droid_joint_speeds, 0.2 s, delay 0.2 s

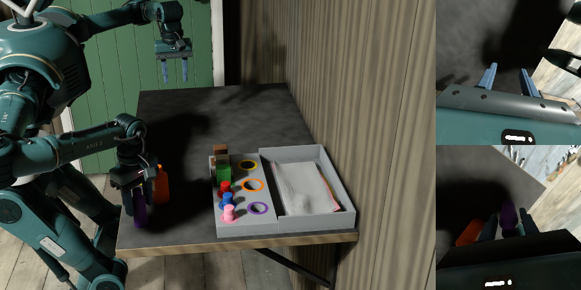R joints 67 91 -79 133 82 -81 -90, 294 -354 879, 0 0 -100, -74 -68 0, 47. L joints 91 38 -77 111 -84 102 -14, 407 128 1005, 0 0 -100, -100 -4 0, 49. Torso joints 362. Base. Camera 405 -1355 1608, 7 86 -50, 99 -10 -3

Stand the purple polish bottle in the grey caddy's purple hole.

[0.00, -0.02, 0.01, 0.00, -0.01, -0.02, 0.02, 0.65, 0.00, 0.00, 0.00, 0.00, 0.00, 0.00, 0.00, 0.56, 0.000, 0.000, 0.000, 0.00]
